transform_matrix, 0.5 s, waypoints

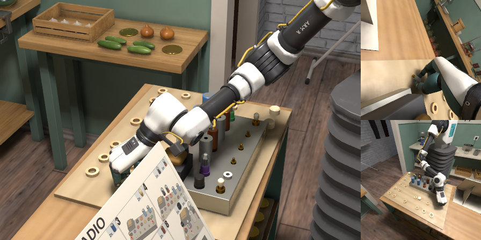R 392 -501 28, -5 -12 -99, 93 -37 0, 3, tips 17 33 124, 16 59 126, 6 45 62, -10 43 56, -22 42 51. Base. Camera 1069 303 882, -62 -58 -53, -68 73 0
matrix: 0.371 0.928 -0.046 0.392 0.920 -0.373 -0.116 -0.501 -0.125 0.001 -0.992 0.028; gripper: 0.003; thumb: 0.017 0.033 0.124; index: 0.016 0.059 0.126; middle: 0.006 0.045 0.062; ring: -0.010 0.043 0.056; little: -0.022 0.042 0.051
base: 0.000 0.000 0.000

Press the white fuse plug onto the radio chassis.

matrix: 0.371 0.928 -0.047 0.393 0.920 -0.374 -0.116 -0.501 -0.125 0.000 -0.992 0.028; gripper: 0.013; thumb: 0.017 0.025 0.125; index: 0.016 0.067 0.126; middle: 0.006 0.044 0.065; ring: -0.010 0.043 0.058; little: -0.022 0.041 0.053
